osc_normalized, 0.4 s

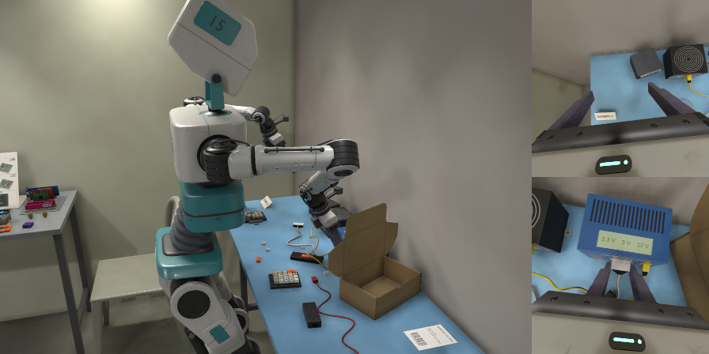R 467 -69 48, 43 0 -90, 1 -100 0, 43. L 425 410 209, 45 4 -89, 8 -100 0, 128. Base. Camera -100 -1320 784, 22 92 -33, 97 -25 -2

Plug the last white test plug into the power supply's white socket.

[0.067, 0.003, 0.005, -0.001, -0.040, 0.002, 0.48, 0.000, 0.000, 0.000, 0.000, 0.000, 0.000, -1.00, 0.000, 0.000, 0.000]
